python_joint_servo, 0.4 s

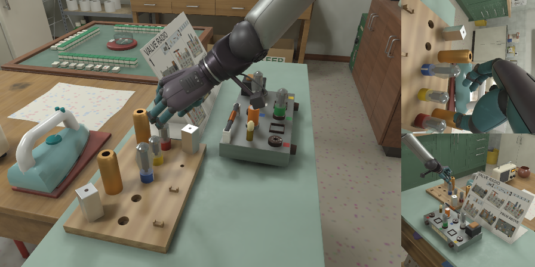R joints 3 48 -8 95 -58 -24 -6, 688 -44 171, 49 -37 -79, 60 80 0, 46, tips 15 16 124, 24 77 125, 6 77 125, -10 40 66, -21 39 60. Torso joints 754. Base. Camera 476 513 525, 21 -80 -56, -97 -24 -1
arm.servo_j([0.044, 0.842, -0.133, 1.659, -1.010, -0.425, -0.112])
arm.gripper.move(0.046)
arm.move_thumb(0.015, 0.016, 0.124)
arm.move_index(0.024, 0.077, 0.125)
arm.move_middle(0.006, 0.077, 0.125)
arm.move_ring(-0.010, 0.040, 0.066)
arm.move_little(-0.021, 0.039, 0.060)
torso.move(0.754)
base.move(0.000, 0.000, 0.000)

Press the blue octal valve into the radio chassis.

arm.servo_j([-0.100, 0.945, -0.156, 1.489, -0.833, -0.289, -0.115])
arm.move_little(-0.021, 0.039, 0.059)
